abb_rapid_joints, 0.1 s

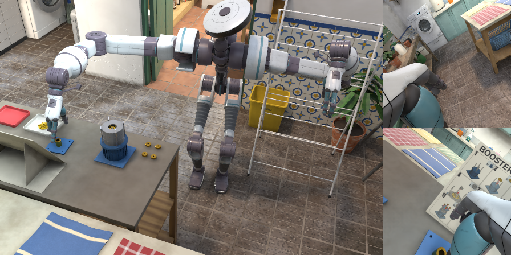R joints 112 88 -71 91 87 -59 4, 701 -682 105, 0 0 -100, 100 0 0, 84, tips 22 -14 152, 22 127 153, 8 54 93. L joints -8 69 88 132 92 -98 21, 416 527 258, 0 0 -100, -100 0 0, 119, tips 21 14 152, 30 -130 154, 6 -130 154. Torso joints 296. Base. Camera 1956 128 1253, -77 -11 -63, -17 98 4
T_ROB_R: MoveAbsJ [112.3,88.5,-71.1,91.5,87.5,-58.9,3.7], vmax, fine, tool0;
T_ROB_R: g_MoveTo 84.1;
T_ROB_R: Set_thumb [21.6,-13.7,151.9];
T_ROB_R: Set_index [21.7,127.5,153.5];
T_ROB_R: Set_middle [8.3,54.1,92.9];
T_ROB_L: MoveAbsJ [-8.3,68.5,88.4,132.0,92.2,-97.6,20.8], vmax, fine, tool0;
T_ROB_L: g_MoveTo 119.0;
T_ROB_L: Set_thumb [21.4,13.5,151.9];
T_ROB_L: Set_index [29.9,-129.6,153.6];
T_ROB_L: Set_middle [5.8,-130.1,154.5];
Set_torso [295.7];
Set_base [0.0,0.0,0.0];

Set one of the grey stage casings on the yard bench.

T_ROB_R: MoveAbsJ [114.0,87.6,-68.2,96.6,83.5,-64.0,11.7], vmax, fine, tool0;
T_ROB_R: g_MoveTo 83.7;
T_ROB_R: Set_thumb [21.8,-13.7,151.7];
T_ROB_R: Set_index [21.4,129.1,152.5];
T_ROB_R: Set_middle [8.9,54.5,93.3];
Set_base [0.2,0.0,0.0];
